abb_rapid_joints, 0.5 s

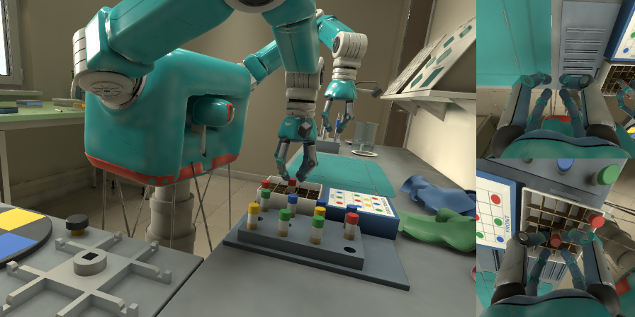R joints 116 36 -96 113 108 -67 -63, 354 -37 86, 2 -1 -100, -92 38 -2, 29, tips 0 -21 123, 21 0 123, 0 21 122, -21 0 123. L joints 135 63 -117 116 -53 67 24, 395 193 177, -2 -1 -100, 81 -59 -1, 21, tips 0 17 123, 17 0 123, 0 -17 123, -17 0 123. Torso joints 339. Base. Camera 508 -655 250, -42 88 -22, 89 44 8
T_ROB_R: MoveAbsJ [116.1,35.5,-96.0,113.2,107.6,-66.7,-62.9], vmax, fine, tool0;
T_ROB_R: g_MoveTo 29.0;
T_ROB_R: Set_thumb [0.0,-21.4,122.7];
T_ROB_R: Set_index [21.2,0.0,122.7];
T_ROB_R: Set_middle [0.0,20.9,122.4];
T_ROB_R: Set_ring [-21.1,0.0,122.8];
T_ROB_L: MoveAbsJ [135.1,62.5,-117.0,115.5,-53.3,67.5,24.3], vmax, fine, tool0;
T_ROB_L: g_MoveTo 20.8;
T_ROB_L: Set_thumb [0.0,17.0,123.2];
T_ROB_L: Set_index [17.5,0.0,123.0];
T_ROB_L: Set_middle [0.0,-17.2,123.3];
T_ROB_L: Set_ring [-17.3,0.0,122.8];
Set_torso [339.4];
Set_base [0.0,0.0,0.0];

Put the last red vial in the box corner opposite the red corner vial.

T_ROB_R: MoveAbsJ [113.8,45.4,-97.3,107.1,110.0,-70.8,-79.2], vmax, fine, tool0;
T_ROB_R: g_MoveTo 29.9;
T_ROB_R: Set_thumb [0.0,-21.7,122.7];
T_ROB_R: Set_index [21.4,0.0,122.8];
T_ROB_R: Set_middle [0.0,21.4,122.4];
T_ROB_R: Set_ring [-21.6,0.0,122.8];
T_ROB_L: MoveAbsJ [135.2,62.5,-116.9,115.5,-53.2,67.6,24.2], vmax, fine, tool0;
T_ROB_L: g_MoveTo 21.0;
T_ROB_L: Set_thumb [0.0,17.1,123.4];
T_ROB_L: Set_index [17.6,0.0,122.9];
T_ROB_L: Set_middle [0.0,-17.4,123.3];
T_ROB_L: Set_ring [-16.8,0.0,123.2];
Set_base [0.2,0.0,0.0];
